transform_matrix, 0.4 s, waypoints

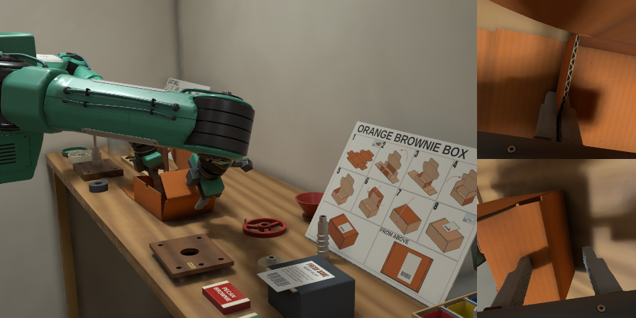R 511 -51 80, -2 72 -69, 2 -69 -72, 60. L 504 214 21, 22 1 -97, 3 -100 0, 2. Base. Camera -32 -1345 521, 45 86 -24, 88 -47 -3
right matrix: 1.000 0.022 -0.018 0.511 0.028 -0.690 0.723 -0.051 0.003 -0.723 -0.691 0.080; gripper: 0.060
left matrix: 0.974 0.027 0.223 0.504 0.026 -1.000 0.008 0.214 0.223 -0.002 -0.975 0.021; gripper: 0.002
base: 0.000 0.000 0.000

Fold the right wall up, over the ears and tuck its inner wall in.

right matrix: 0.999 0.028 -0.024 0.510 0.037 -0.783 0.621 -0.007 -0.001 -0.622 -0.783 0.085
left matrix: 0.976 0.027 0.214 0.504 0.024 -1.000 0.015 0.215 0.214 -0.009 -0.977 0.008; gripper: 0.000
